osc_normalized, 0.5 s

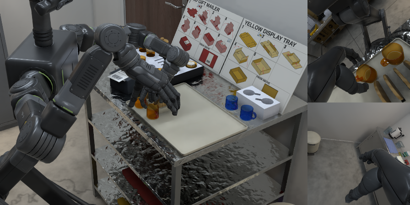R 429 -358 414, 0 0 -100, 100 0 0, 96, tips 15 -12 123, 21 106 124, 4 106 125, -13 107 122, -28 104 102. L 360 190 75, 0 0 -100, 83 56 0, 61, tips 15 -9 124, 24 -85 125, 6 -84 125, -10 -40 66, -21 -39 59. Base. Camera 550 -1325 1036, -10 84 -53, 99 12 0

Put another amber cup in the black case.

[0.000, 0.000, 0.000, 0.000, 0.000, 0.000, -1.00, 0.000, 0.000, 0.000, 0.000, 0.000, 0.000, 0.000, 0.000, 0.000, 0.000, 0.000, 0.000, 0.000, 0.000, 0.000, -0.008, -0.006, -0.129, 0.000, 0.000, 0.000, -0.03, 0.000, -0.039, 0.000, 0.000, 0.049, 0.000, 0.000, 0.045, 0.000, 0.000, 0.000, 0.000, 0.000, 0.000, 0.000, 0.000, 0.000, 0.000]
